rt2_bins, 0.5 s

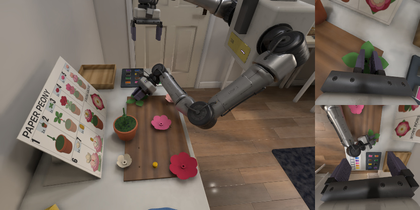R 533 50 1156, 4 19 -98, 97 22 8, 94. L 586 70 855, 73 37 -57, 40 -91 -8, 17. Camera 559 772 1441, -9 -73 -68, -100 8 4

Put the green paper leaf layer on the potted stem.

0 128 128 128 128 128 128 0 126 160 174 127 126 116 225
